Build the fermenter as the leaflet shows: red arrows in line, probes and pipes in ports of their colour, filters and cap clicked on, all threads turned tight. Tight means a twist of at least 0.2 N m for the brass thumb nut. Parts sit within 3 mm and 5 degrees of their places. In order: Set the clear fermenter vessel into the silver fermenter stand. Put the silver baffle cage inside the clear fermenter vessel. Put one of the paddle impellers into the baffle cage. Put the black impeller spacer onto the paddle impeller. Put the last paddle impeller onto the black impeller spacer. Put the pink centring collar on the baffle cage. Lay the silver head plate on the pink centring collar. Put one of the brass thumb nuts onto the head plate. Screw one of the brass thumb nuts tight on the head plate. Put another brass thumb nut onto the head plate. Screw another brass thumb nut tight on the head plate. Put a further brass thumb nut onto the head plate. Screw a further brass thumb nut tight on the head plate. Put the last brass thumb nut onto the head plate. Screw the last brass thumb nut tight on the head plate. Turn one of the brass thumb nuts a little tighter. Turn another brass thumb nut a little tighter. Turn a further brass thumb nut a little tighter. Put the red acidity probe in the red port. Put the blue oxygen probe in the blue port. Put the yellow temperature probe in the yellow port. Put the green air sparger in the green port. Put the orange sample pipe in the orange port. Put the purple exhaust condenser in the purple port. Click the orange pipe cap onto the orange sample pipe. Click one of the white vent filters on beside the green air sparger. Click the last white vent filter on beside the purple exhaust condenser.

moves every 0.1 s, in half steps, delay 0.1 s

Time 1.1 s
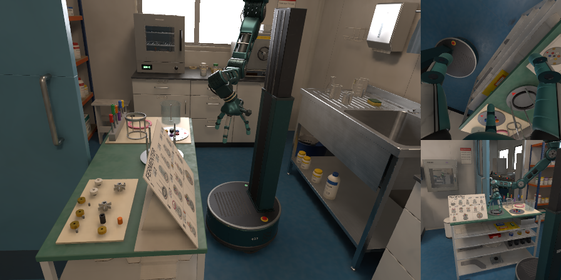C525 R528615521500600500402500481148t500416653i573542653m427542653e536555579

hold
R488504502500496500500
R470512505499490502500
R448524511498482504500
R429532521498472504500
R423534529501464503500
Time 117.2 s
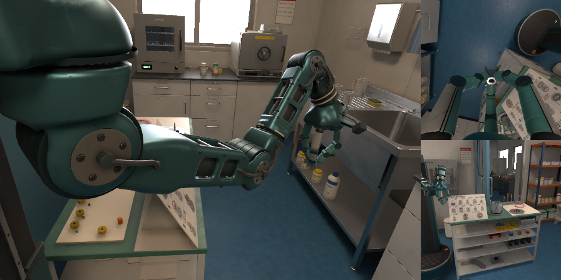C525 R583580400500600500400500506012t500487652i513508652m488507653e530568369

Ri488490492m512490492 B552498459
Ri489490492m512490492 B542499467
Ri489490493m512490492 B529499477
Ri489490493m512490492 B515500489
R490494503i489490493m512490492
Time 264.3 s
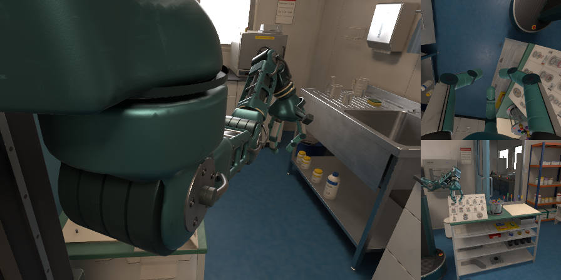C525 R556584427500600500402500518036t500473653i523513652m477513652e517557376

B479500525
R494498501 B466499544
R484496502501498497500 B454498562
B445496573
B438495582
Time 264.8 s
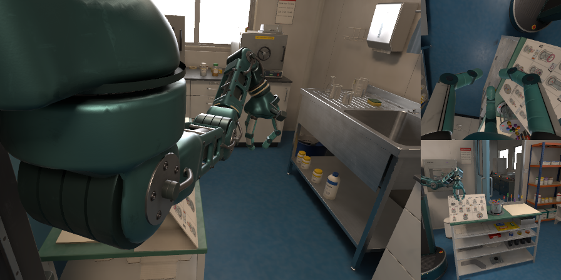C525 R527584436499600500400499507036t500473653i523513652m477513652e489557381

R498498499 B434494586
B433494586
B435494583
B439494577
B445495568
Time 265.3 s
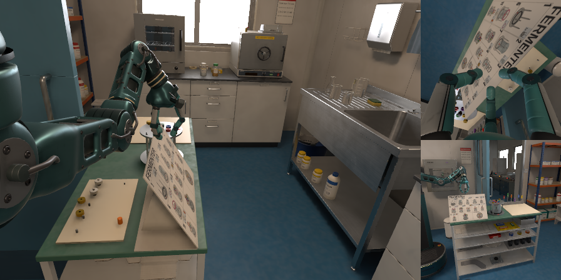C525 R453584444500600500402500478036t500473653i523513652m477513652e432557380

B453496555
B464497541
R510500499 B477497526
B490498510
R514504504
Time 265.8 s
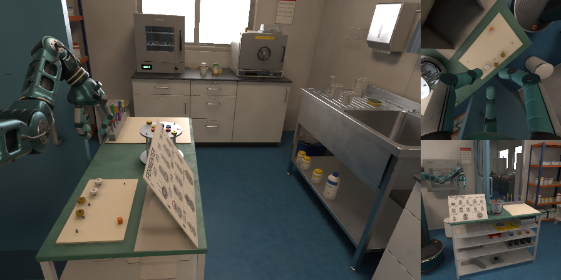C525 R412583438501600501407501463036t500473653i523513652m477513652e407557374

hold
hold
R496498497
hold
hold
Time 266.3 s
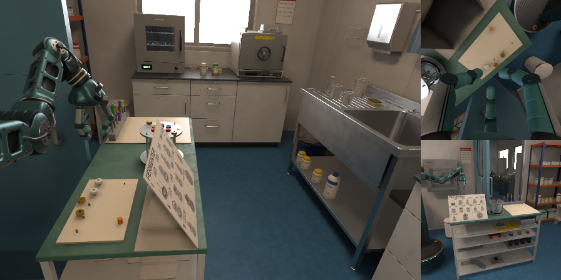C525 R413584438500600500407500463036t500473653i523513652m477513652e407557374

hold
hold
hold
hold
R491514495500498500500t500499500i502501501m498501501 B500500500
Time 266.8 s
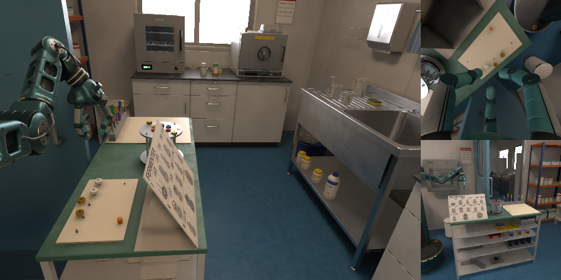C525 R413584438500600500407500463036t500473653i523513652m477513652e407557374

R485534492500494500500
R479564491500492500500i502501500
R475584488500490500500t500499500
R472600486500490500500
R470604486500490500500
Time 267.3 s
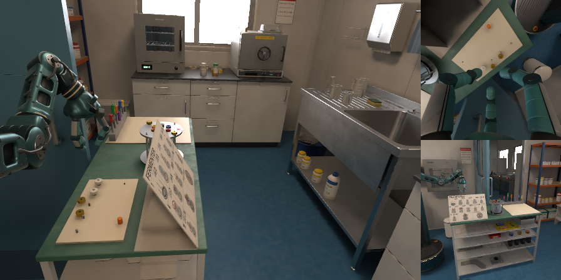C525 R409598436500600500409500458040t500472653i524514652m476514653e404569369

R472604486500490500500
R472604486500488500500
R470606484500488500500
R472604484500490500500
R474602486502490500500
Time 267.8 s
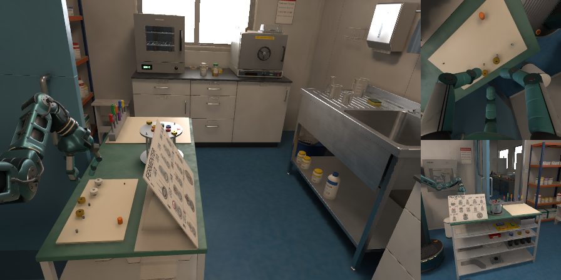C525 R401625432500600500414500449040t500471653i525514652m476514653e402582360

R477596489502490500500
R485578492
R491554495
R496530497
R500510498500498500500
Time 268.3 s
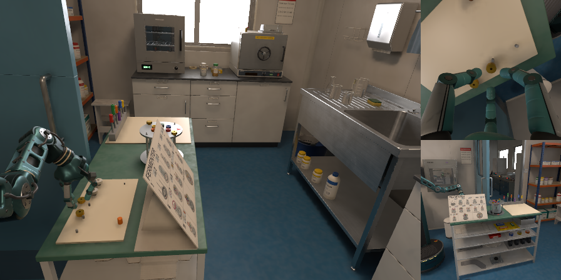C525 R397644430500600500417500445040t500471653i525514652m476514653e401586357

R500500500
hold
hold
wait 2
R500516500
R500532500
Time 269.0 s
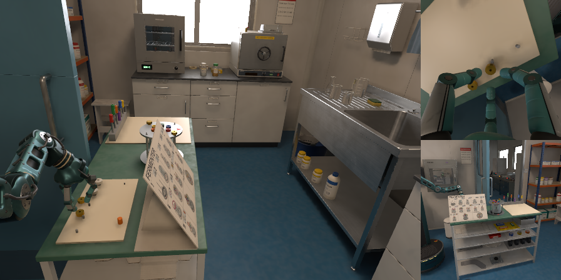C525 R397645430500600500417500444040t500471653i525514652m476514653e401586357

R500536500
R500532500
R500530500
R500528500
R500518500
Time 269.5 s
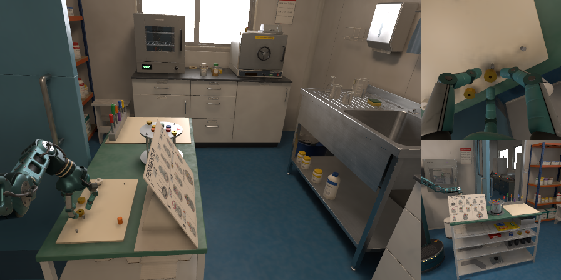C525 R397654430500600500417500444040t500471653i525514652m476514653e401584358

hold
hold
hold
Rt500506499i496498500m505497499
hold
Rt500505500i496498500m505497500
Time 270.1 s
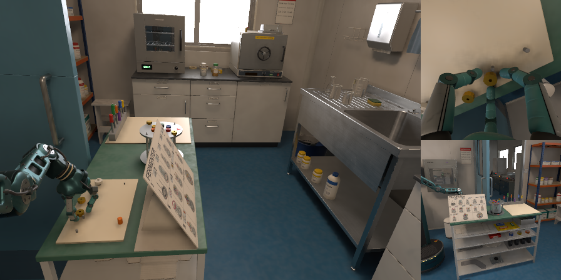C525 R397656430500600500417500444033t500476652i522513652m479512652e401584358

Rt500504500i496498500m504498500
Rt500504500i496498500m504498500
Rt500505500i496498500m504497500
Rt500505500i496498500m504498500
Rt500499500i496498500m500500499
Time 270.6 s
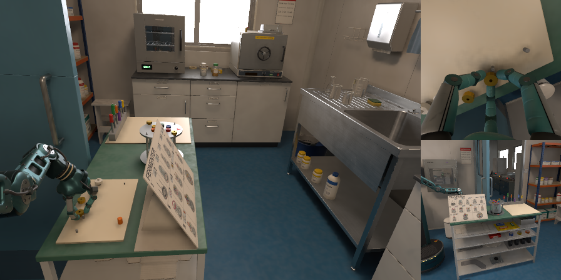C525 R397655430500600500417500444023t500481653i518510653m483510653e401584358

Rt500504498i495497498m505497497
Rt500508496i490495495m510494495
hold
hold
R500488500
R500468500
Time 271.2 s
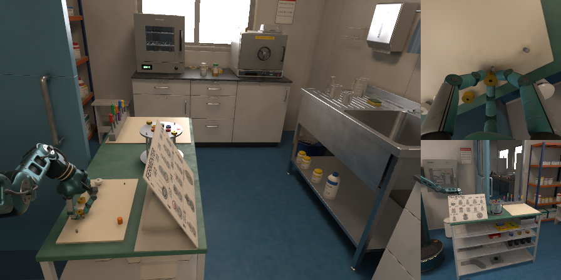C525 R397656430500600500417500444021t500481652i516509652m484509652e401584358

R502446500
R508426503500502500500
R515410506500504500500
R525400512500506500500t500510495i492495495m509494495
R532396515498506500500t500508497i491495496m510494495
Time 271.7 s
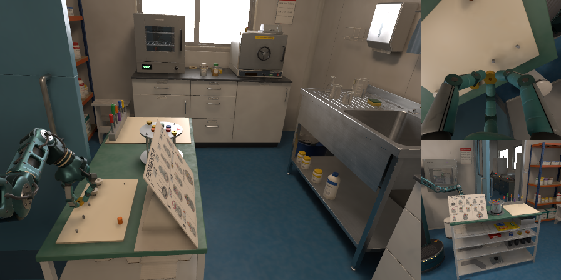C525 R398641431500600501416501445015t500483651i513508651m487507651e402586357

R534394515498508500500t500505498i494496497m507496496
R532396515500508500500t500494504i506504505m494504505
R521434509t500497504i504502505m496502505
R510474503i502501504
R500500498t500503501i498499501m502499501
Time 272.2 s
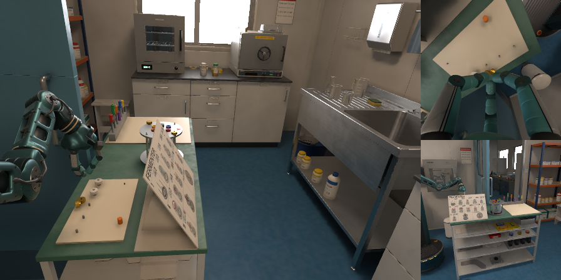C525 R406616434500600501413500450010t500486652i512507652m490506652e404578363

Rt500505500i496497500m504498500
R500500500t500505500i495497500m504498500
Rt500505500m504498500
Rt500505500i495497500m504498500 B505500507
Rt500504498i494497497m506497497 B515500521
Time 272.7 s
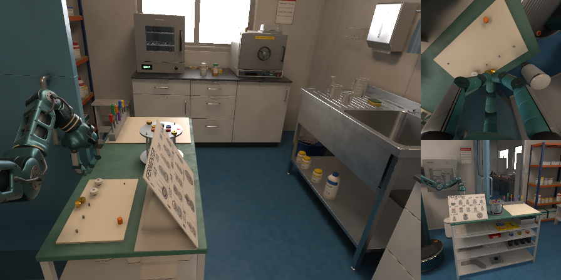C525 R406616434500600500413500450001t500492653i508504653m493504653e405578364

Rt500505497i493496496m507496496 B528501541
R501502504t500505497i493496496m507496496 B539502559
B545503568
B546503566
B541502559
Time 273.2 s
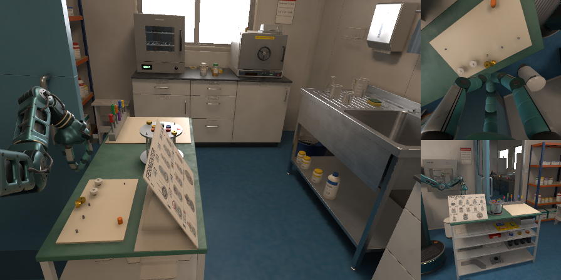C525 R394616442500600500423500436000t500492653i507504653m493504653e405578373

B531502545
B517501526
R498498495
R500498496
R502498496
